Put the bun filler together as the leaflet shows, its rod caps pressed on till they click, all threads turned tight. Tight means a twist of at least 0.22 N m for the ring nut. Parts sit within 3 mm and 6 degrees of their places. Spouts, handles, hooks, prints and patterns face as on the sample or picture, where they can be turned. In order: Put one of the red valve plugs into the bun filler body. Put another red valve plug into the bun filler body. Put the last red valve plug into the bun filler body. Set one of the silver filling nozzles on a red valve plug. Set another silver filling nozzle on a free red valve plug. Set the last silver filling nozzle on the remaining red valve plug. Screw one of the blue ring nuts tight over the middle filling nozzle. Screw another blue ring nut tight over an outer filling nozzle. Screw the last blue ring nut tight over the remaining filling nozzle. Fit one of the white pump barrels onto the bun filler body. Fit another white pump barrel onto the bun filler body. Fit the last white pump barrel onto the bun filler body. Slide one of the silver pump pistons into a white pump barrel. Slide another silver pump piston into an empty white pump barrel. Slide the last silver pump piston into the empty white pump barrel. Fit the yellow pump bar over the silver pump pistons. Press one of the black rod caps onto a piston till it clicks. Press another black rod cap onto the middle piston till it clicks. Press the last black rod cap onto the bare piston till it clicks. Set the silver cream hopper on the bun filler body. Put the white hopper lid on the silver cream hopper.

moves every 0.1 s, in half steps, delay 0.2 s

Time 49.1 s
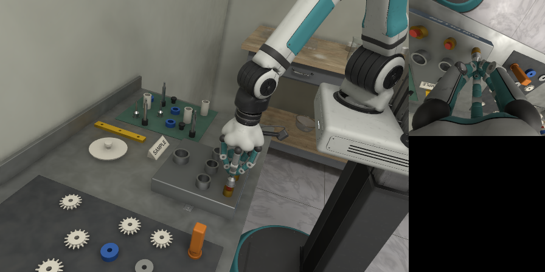C533 R536623409499600500421500438002t500491648i509498647m505507649r495507649l491497647e592479438

R505506503
R502508502
R502510500
R500510502
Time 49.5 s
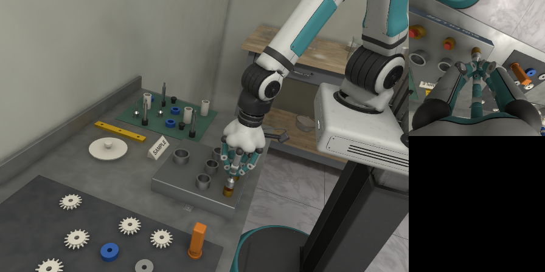C533 R537624409496600499421496439002t500490648i509497648m504507649r495507649l491497647e592479438

R500508502
R502508502
hold
R502500502
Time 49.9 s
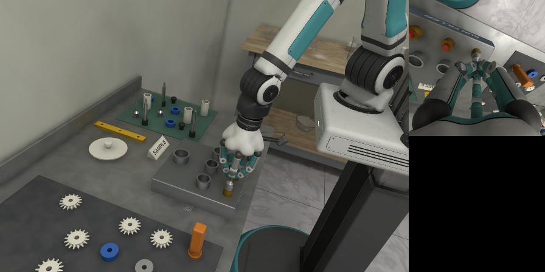C533 R537627409496600499421496439002t500491648i509497647m504507649r495507649l491497647e590480437

Rt499516491i486503492m489484488
hold
Rt500512493i489502494m492488491r508486491l513502492
Rt500504498i496501498m497496497r503495497l505501498
Rt500499500i500500499m500501499r500500499l499500500
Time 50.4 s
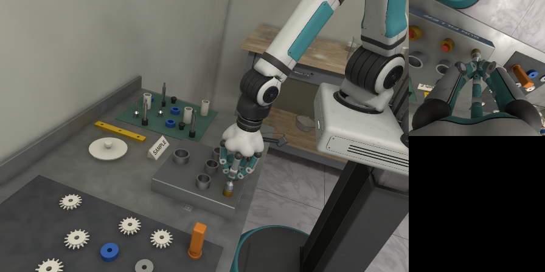C533 R537627409496600499421496439002t500490648i509497648m505507649r495507649l491497647e590480437

Ri501500500m500501499r499501499
Rt500499500m500501499
Ri501500499m500501499r499501499l499499499
Rt500497499i503499499m502502499r498502499l497499499
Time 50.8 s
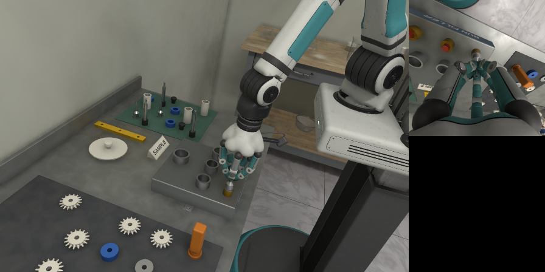C533 R537627409496600499421496439006t500488649i510497648m506509648r494509649l489497647e590480437

Rt500494498i506498499m504505499r496505498l494498499
Rt500492498i508497500m506506500r494507499l491497500
Rt500495499i506498500m504505500r496505499l494498500
Ri503499500r498503500l498499500
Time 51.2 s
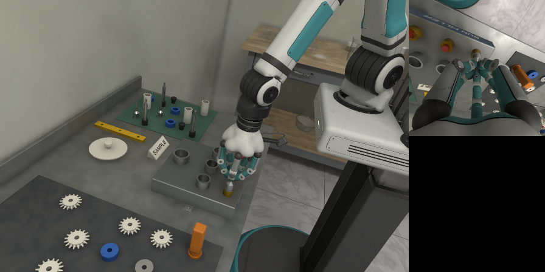C533 R537627409496600499421496439016t500483647i515496647m509513647r491513647l484495646e590480437

Rl501500500
R502496502t500501500
R502478502
R499458506
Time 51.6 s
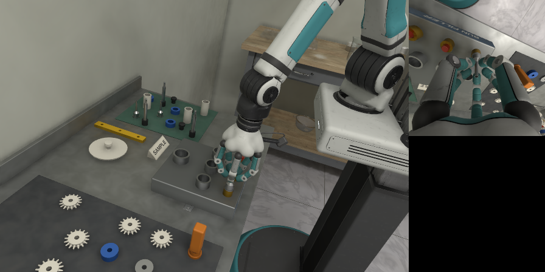C533 R537627409496600499421496439022t500481647i518495647m511515647r489515646l482494646e590480437

R488448527
R475454555
R462476578
R453500594502500500500
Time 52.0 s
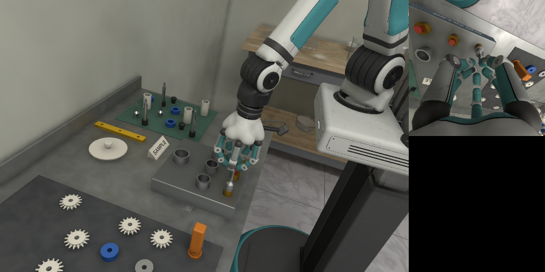C533 R533617416496600499421496438021t500482647i518495647m511515647r489515646l482494646e596477442

R448512600
R449512602
R451512601502500500500
R451512601
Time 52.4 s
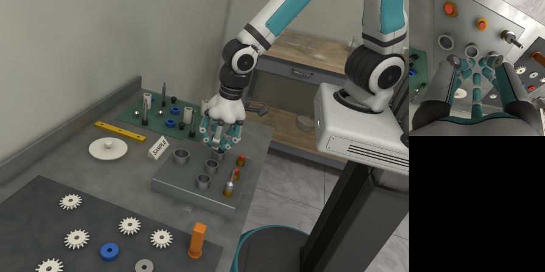C533 R521619438496600499421497438021t500482647i518495647m511515647r489515647l482494646e590478449

R448512600500500500500
R450512599
R451512601502500500500
R451510601
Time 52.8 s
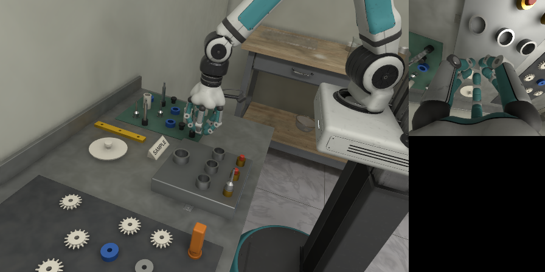C533 R510622459497600499421497438021t500482647i518495647m511515647r489515646l482494646e581483457

R450510599502500500500
R452510599
R452512599502500500500
R451512601
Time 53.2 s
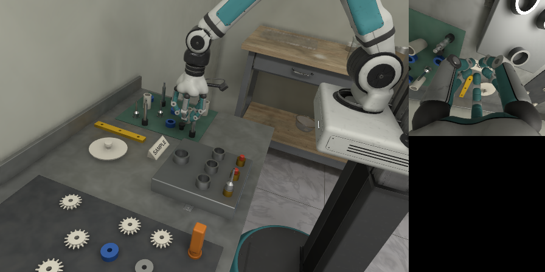C533 R501624478498600499421498438021t500482647i518495647m511515647r489515646l482494646e573489466

R451512601
R450510599500500500500
R450510599
R452510599502500500500
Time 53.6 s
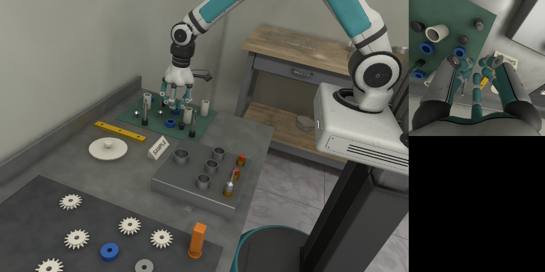C533 R488627502499600499421499438021t500482647i518495647m511515647r489515646l482494646e565499476

R453510594
R457510585
R471514562
R485516534
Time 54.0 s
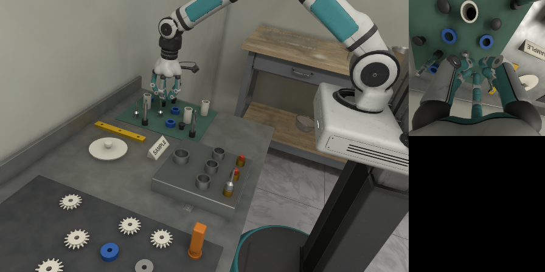C533 R478630521500600500421500438021t500482647i518495647m511515647r489515647l482494646e558512486

R494510511
R499502504
R502500500500500500500
R502498500
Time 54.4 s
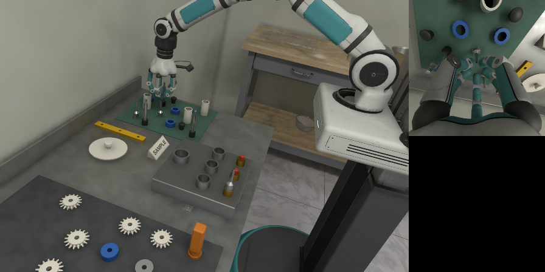C533 R476632524500600500421500438021t500482647i518495647m511515647r489515646l482494646e556516489

R502498500
R502500500
R502514500
R502528500
R502538502
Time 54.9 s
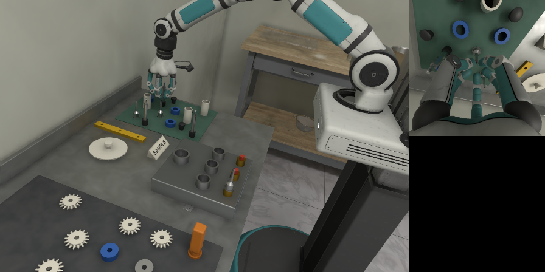C533 R476634524500600500421500438021t500482647i518495647m511515647r489515646l482494646e556517489

R502540502
R502534500
R502522500
R504510499
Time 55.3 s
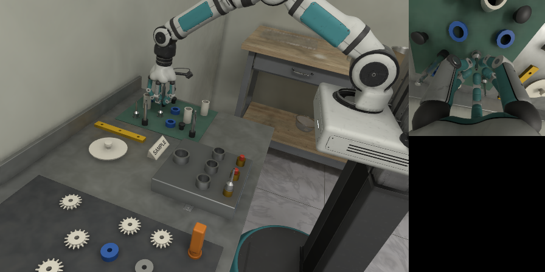C533 R476641524500600500421500438021t500482647i518495647m511515647r489515647l482494646e554522490

hold
hold
Rt500502500i498500500m499497499r501499500l501500500
Rt500505500i495501500m497495499r503496500l504502500
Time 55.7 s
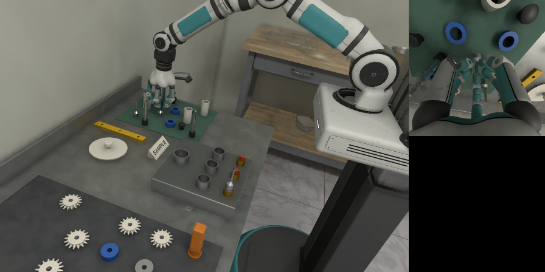C533 R477644524500600500421500438021t500482647i518495647m511515647r489515646l482494646e553522490

Rt500505500
Rt500505500i495502500m497496500r503496500l504502500
Rt500505500i495502500m497496500r503496500l505501500
Rt500505500i495502500m497496500r503496500l505501500
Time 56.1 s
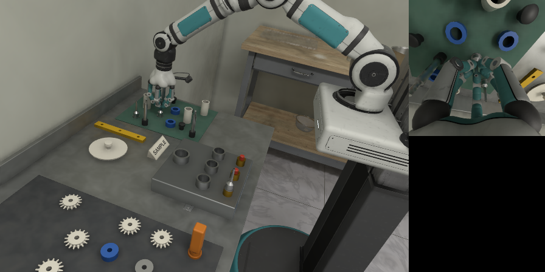C533 R477644524500600500421500438011t500487647i513496647m508511646r491512647l486496647e553522490

Rt500505500i494502500m497496500r503495500l505501500
Rt500506499i492502500m496495500r504495499l506502499
Rt500501499i492502501m496493502r501498499l507502501
Rt500505497i491502497m497495496r503495496l504501497
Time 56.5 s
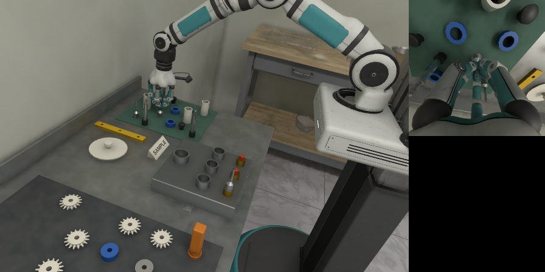C533 R477643524500600500421500438005t500491648i509497649m506509649r494509648l490497648e553522490

Rt500509495i489504491m493490491r507490493l510503493
Rt500512493i484506486m490487487r510486490l516506488
Rt500509495i488504490m492489491r508489492l513505491
Rm492490492l512504492
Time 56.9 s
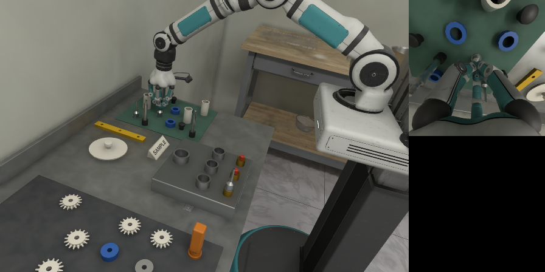C533 R477644524500600500421500438003t500492647i508498648m505508648r494508647l490497647e553522490

hold
Ri488504493
hold
R502494502
R502478500
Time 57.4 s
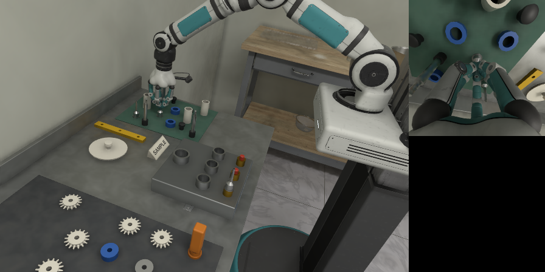C533 R477644524500600500421500438003t500492647i508498648m505508648r494509647l491497647e553522490

R505460495
R517444476
R533442456
R547454434i489504493m491490492l511505493
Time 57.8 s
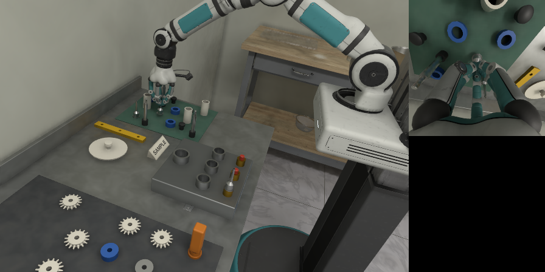C533 R477638523500600500421500438003t500492647i508498648m505508648r494509647l491497647e556516488

R556474420
R561486413
R561488413
R561486413
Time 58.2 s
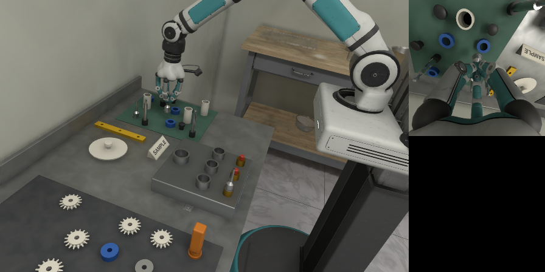C533 R487630508499600500421500438003t500492647i508498648m505508648r494509647l491497647e563502479

R561486415t500509495i488504492m489488490r508487492l513506491
R561486415t500508496i489503493m490490491r507488493l512505492
R561488415
R561488415
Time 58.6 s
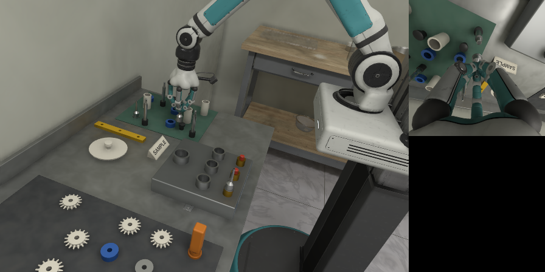C533 R502627487499600500421500438003t500492647i508498647m505508647r494509647l490497647e571491470

R561486415
R561486415
R561486415t500509495i489504493m490488491r509487491l514506491
R561486415t500508496i491503494m491490492r508488492l513506492
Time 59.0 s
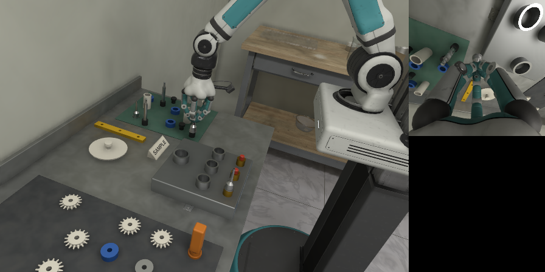C533 R513625471499600501421500438003t500492647i508498647m505508647r494508647l490497647e580484461

R561488415t500509495i489504493m490488490r508487491l514506490
R561488415t499510494i487504492m489487489r509486490l515507489
R561486415t499511493i486505491m488486488r510485489l517507488
R559486415
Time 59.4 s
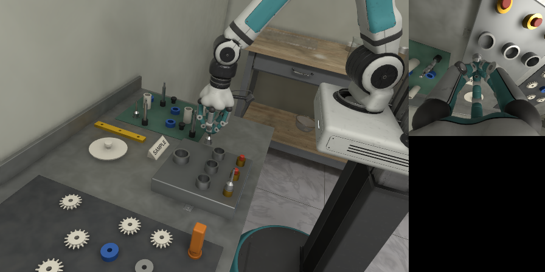C533 R527623449500600501421500438003t500492647i508498647m505508647r494508647l491497647e589479454

R558488418
R553490427
R544492441
R527504465
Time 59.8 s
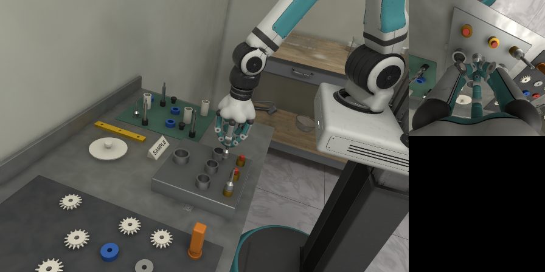C533 R538621433499600501421500438003t500492647i508498647m505508647r494508647l491497647e597475448

R513516485
R505514497t499509496i489503494m489488490r509486491l515507490
R502504500t499507496i492503495m490490491r508488492l513506491
hold
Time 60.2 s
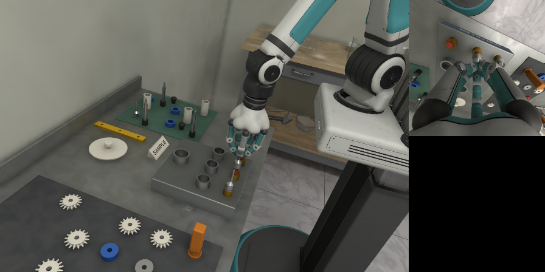C533 R543622426500600500421500438003t500492647i508498647m505508647r494508647l491497647e597476446

hold
hold
R500498502
hold
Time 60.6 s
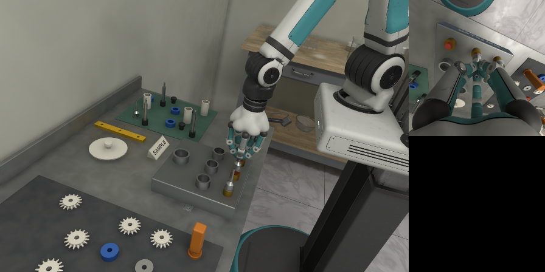C533 R543623426500600500421500438003t500492647i509498647m505508647r494508647l491497647e597476446

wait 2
R501500504
R503504505t499507496i492502496m490490492
R503508505
R503510503
R502510502r508487491
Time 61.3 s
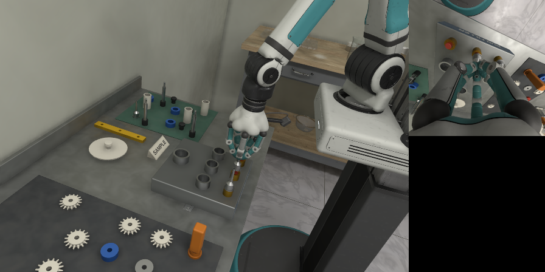C533 R543624427500600500421500438003t500492647i509498648m505508647r494508647l491497647e596476446

R502510502
R502510502
R502510502
R500506502
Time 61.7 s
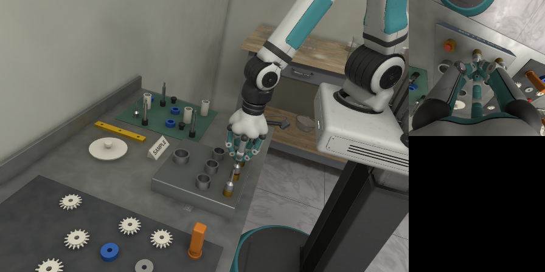C533 R543626427500600500421500438003t500491647i509498648m505508647r494508647l491497647e594477445

R500502502
Rt499508496i491504495m489489491r509486491l514507490
R502498502t499510495i489504493m487487489r510485489l516508488
Rt499511494i488505492m487486488r510484488l517508488
Rt499510494
Rt499510494i488504493
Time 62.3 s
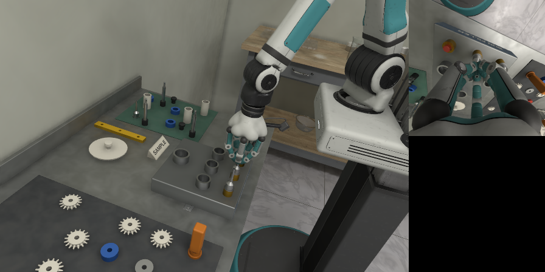C533 R543627427500600500421500438003t500492647i509498648m505508647r494508647l491497646e593477445

Rt499510494
hold
Rt499509495i490504494m488488489r509485489l515507489
Rt500504498i495502498m494494496r504493496l507503496
Rt500499500i501500500m501500500r501500500l499500500
Rr500501500
Rm500501500
Rt500499499i501500499m500501499r499500499l500500499
Rt500498499i502499499m500502499r499501499l498500499
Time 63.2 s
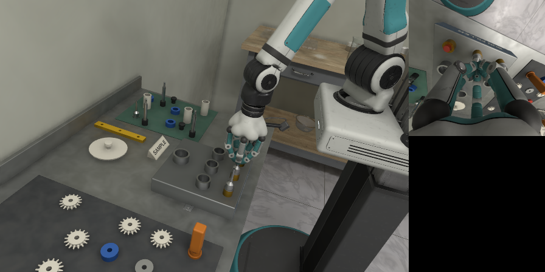C533 R543627427500600500421500438006t500490647i510498648m507509648r493510648l489497647e593477445

Rt500494499i506498499m503504499r497504499l495498499
Rt500491500i508497500m505506499r494507499l491497500
Rt500494501i506497500m504505500r496504500l494498501
Rt500497500m502503500r498502500l497499501
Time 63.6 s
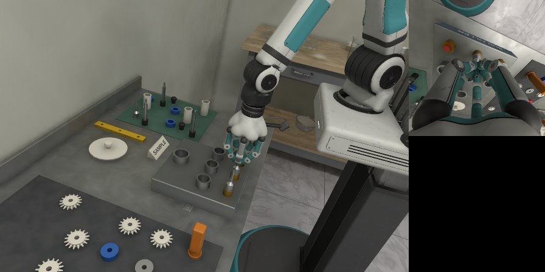C533 R543627427500600500421500438015t500484646i514496647m509513646r491513646l485495646e593477445

Ri501499500
hold
R500484502
R499464504
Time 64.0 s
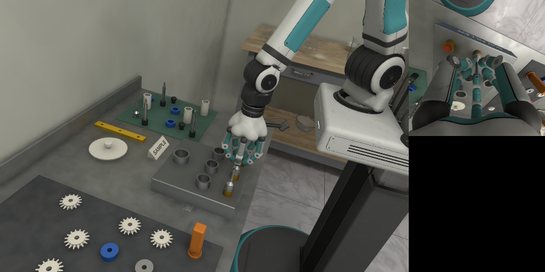C533 R543627427500600500421500438021t500482646i518494647m511515646r488515646l482494647e593477445

R484450520
R462448543
R440466562
R429490575
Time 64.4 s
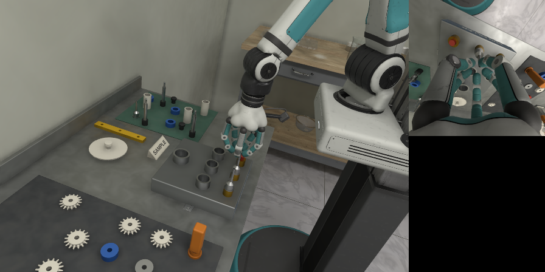C533 R537617433500600500421500438022t500482646i518494647m511515646r488515646l482494647e599475449

R423504579
R424506580
R424506580
R424506580
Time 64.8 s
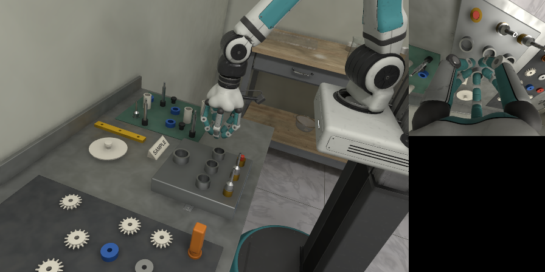C533 R520618450500600499421500438022t500482646i518494647m511515646r488515646l482494647e590478454

R424506580
R424506580
R424506580
R426506580500498502500
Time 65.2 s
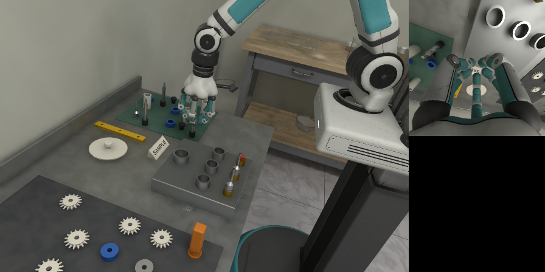C533 R503619467500600499421500438022t500482646i518494647m511515646r488515646l482494647e578485460

R426506580
R423506578
R423506578
R426506580
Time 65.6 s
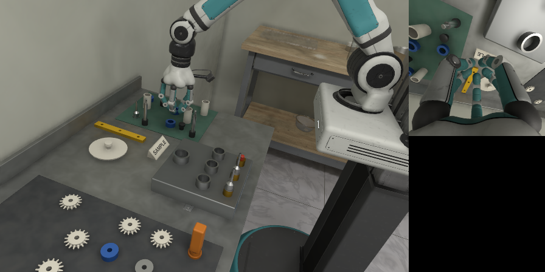C533 R486621484500600499422500438022t500482646i518494647m511515646r488515646l482494647e567494468

R426504580
R424504580502498502500
R424506580
R425506578
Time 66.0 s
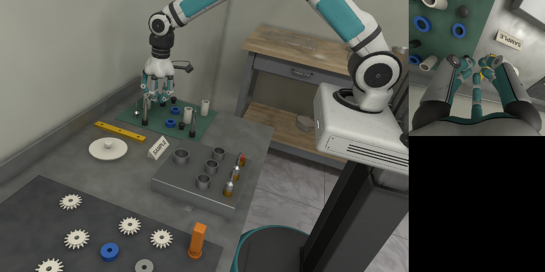C533 R469622501500600500423500437022t500482646i518494647m511515646r488515646l482494647e557508476

R432514570
R442526560
R459534544
R480536523500500502500
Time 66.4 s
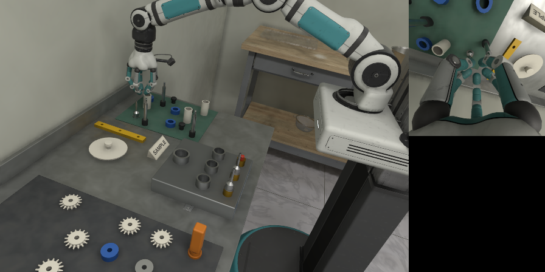C533 R457626514501600500423500437022t500482646i518494647m511515646r488515646l482494647e548530483

R495528507
hold
hold
hold
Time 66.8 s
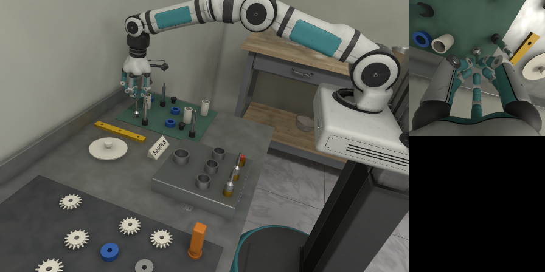C533 R454632517500600500423500437022t500482646i518494647m511515646r488515646l482494647e546538485

R502498502
R502506502
R502520500
R502534500
R502542500
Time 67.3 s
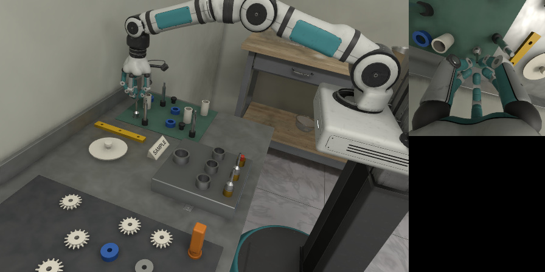C533 R453634517500600500423500437022t500482646i518494647m511515646r488515646l482494647e545540485

R504540501
R504530501
R502516502
hold
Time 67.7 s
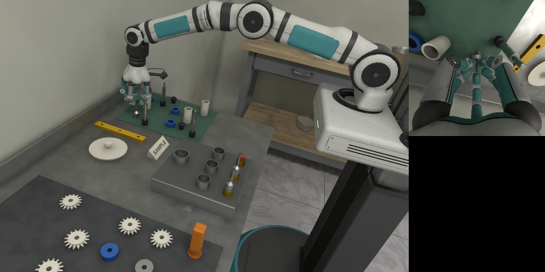C533 R454642517500600500423500437022t500482646i518494647m511515646r488515646l482494647e544545486

hold
Rt500501500i498501500m500499500r501499500l502501500
Rt500504500i495502500m498496500r503497500l505502500
Rr503497500
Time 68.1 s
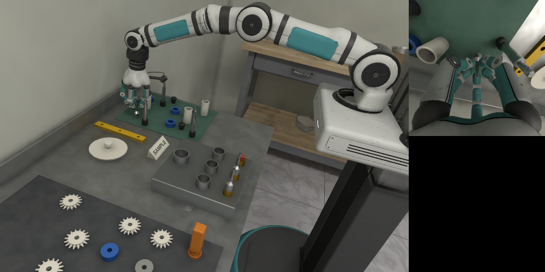C533 R453644517500600500423500437021t500482646i517494647m511515646r489515646l482494647e544546486

Rt500504500i494502499m497496500r503496500l506502499
Rt500504500i494502499m497496500r503496500l506502499
Rt500504500i495502500m497496500r503496500l505501500
Rt500504500i495502500m497496500r503496500l505501500
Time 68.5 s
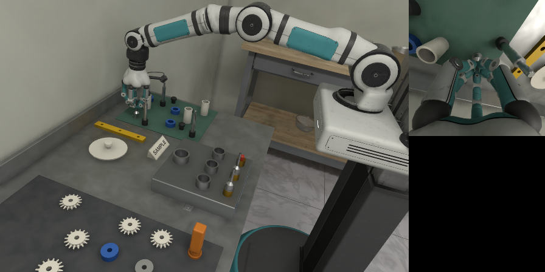C533 R453644517500600500423500437011t500487646i511496647m508511647r492511647l488497647e544546486

Rt500505500i493502502m497495500r503495500l506502501
Rt500506500i498500499m495493501r504494501l502501500
Rt500507499m498497500r501498499l501500498
R504500499t500504498i491503496m496494495r504495496l509502496
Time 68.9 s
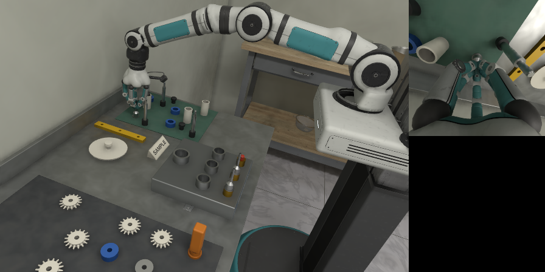C533 R453643517500600500423500437005t500490648i510497650m506508650r494509650l490497649e544546486

Rt500507495i485505494m492489490r508489491l515505493
Rt500511492i480506490m489484486r511484487l520506489
Rt500512492i479507488m488484487r512483487l520506488
Rt500511493
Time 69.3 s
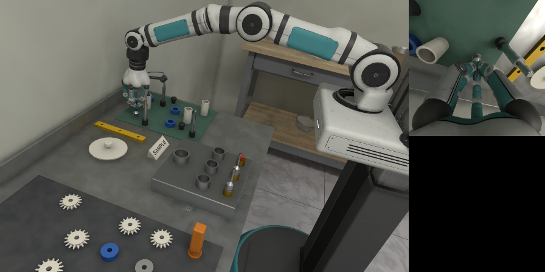C533 R454644517500600500423500437003t500491647i508498650m506508648r494508648l491497649e544545485

Rr511485488l520507488
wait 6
R504478499
R504452499
R502422502
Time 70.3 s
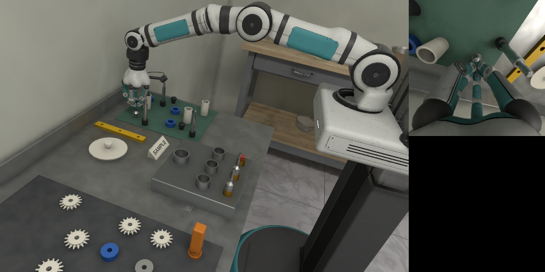C533 R454643517500600500423500437003t500491647i508498650m506508648r494508648l491498649e544544485

R504402501
R511390495
R521394485
R541418471t500510494i480508488m488485488r511484488l520507487
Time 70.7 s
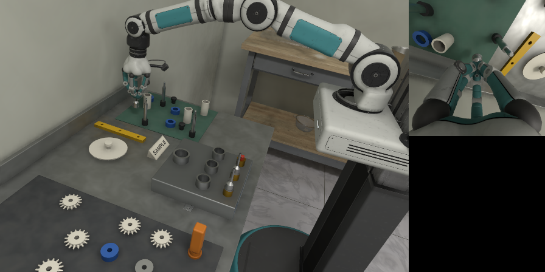C533 R454626517500600500423500437003t500491647i508498650m506508648r494508648l491498649e547531484

R562446456
R578472444
R586490436
R592504433
